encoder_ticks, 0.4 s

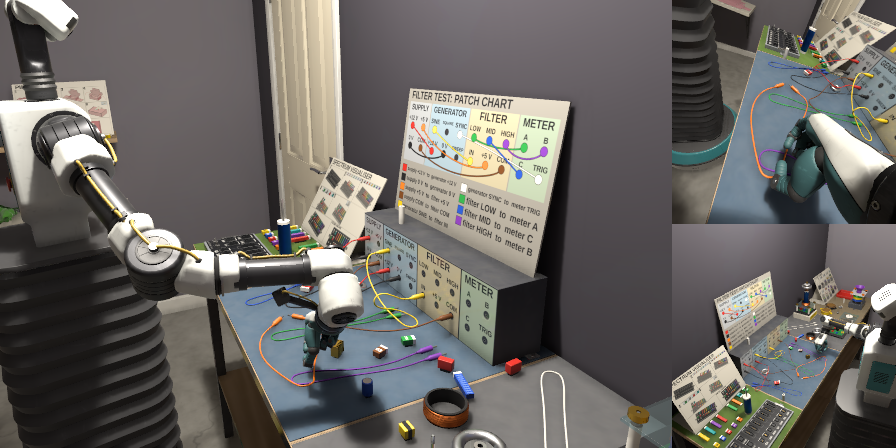R joints 11 57 65 94 -94 -74, 323 -511 54, -24 15 -96, 51 86 1, 10, tips 18 29 107, 18 65 108, 6 43 74, -10 40 66, -21 40 60. Torso joints 446. Base. Camera -104 -1295 637, 52 80 -32, 83 -55 -3
2176,2691,2783,3122,974,1201,10,18,29,107,18,65,108,6,43,74,-10,40,66,-21,40,60,446,0,0,2048

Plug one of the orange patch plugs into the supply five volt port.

1998,2839,2967,3314,1225,1394,10,18,29,107,18,64,108,6,43,75,-10,40,66,-21,40,60,446,0,0,2048
